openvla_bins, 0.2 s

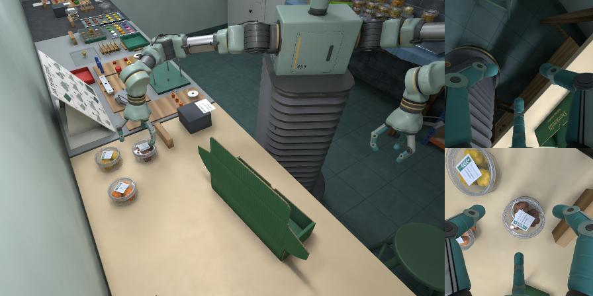R -317 -49 1020, -15 75 64, 86 -22 46, 109, tips 0 -62 146, 54 31 146, -54 31 146. L 547 10 870, -2 82 57, 14 56 -81, 70, tips 0 43 145, 37 -21 145, -37 -21 145. Base. Camera 805, -2 -70 -72

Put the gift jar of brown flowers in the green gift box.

130 133 131 128 127 127 196 128 128 128 128 128 128 128 128 128 128 128 128 128 128 128 126 128 128 128 128 128 128 128 128 128 128 128 128
